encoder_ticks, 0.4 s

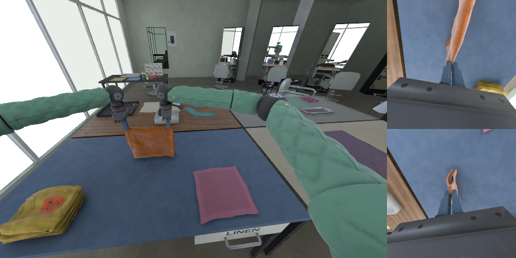R joints 91 20 -89 88 -91 90 -22, 836 61 1053, 4 0 -100, -100 1 -4, 6. L joints 96 51 -95 97 91 -87 -44, 837 307 1054, 4 0 -100, -100 0 -4, 5. Torso joints 696. Base. Head -7 33. Camera 156 -7 1475, 83 -10 -55, -12 -99 0
3088,2273,1031,3045,1010,3070,1800,6,3138,2625,964,3150,3087,1064,1545,5,696,0,0,2048,1969,2423

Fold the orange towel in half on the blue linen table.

3074,2298,1011,3133,945,3029,1867,7,3123,2669,949,3236,3026,1126,1588,0,695,0,0,2048,1969,2423
